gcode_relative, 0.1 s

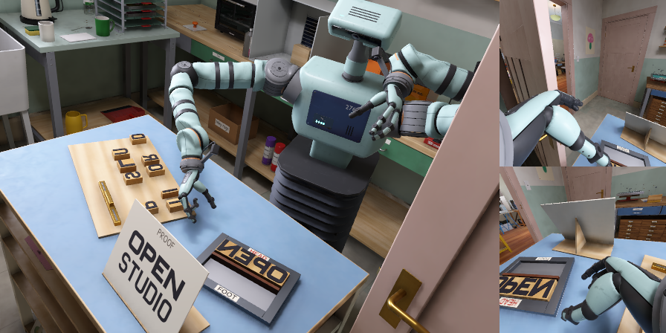R 568 -184 76, 6 75 -66, 96 -23 -17, 39, tips 12 4 105, 13 74 105, 5 37 63. L 458 120 413, 52 -51 -69, -76 -64 -10, 81, tips 13 10 103, 18 -89 104, 3 -89 105. Base. Camera 1283 205 771, -78 -31 -55, -45 88 15

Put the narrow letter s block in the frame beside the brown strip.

T1 G91 G1 X-5.5 Y-22.1 Z0.0 A0.2 B-0.7 C-1.6 S38.7
